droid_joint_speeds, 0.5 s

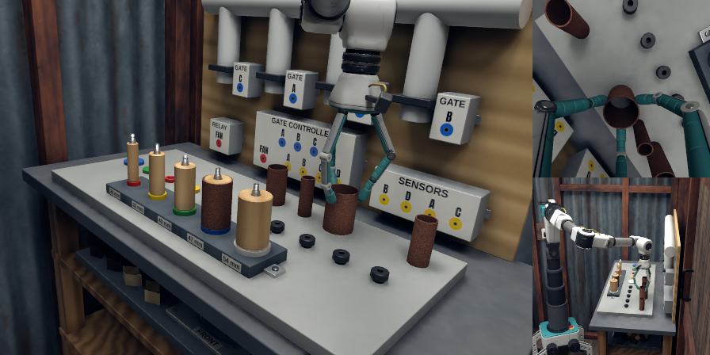R joints 57 79 -69 93 83 -79 -79, 478 -594 944, 0 0 -100, -5 100 0, 49, tips 0 -30 199, 27 15 199, -27 15 199. Torso joints 467. Base. Camera -221 -640 1196, 91 24 -32, 28 -96 7

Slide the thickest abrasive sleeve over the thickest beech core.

[0.03, 0.18, 0.05, 0.30, 0.06, -0.09, 0.13, 0.81, 0.000, 0.000, 0.000, 0.000, 0.000, 0.000, 0.000, 0.000, 0.000, 0.000, 0.000, 0.000, 0.000]
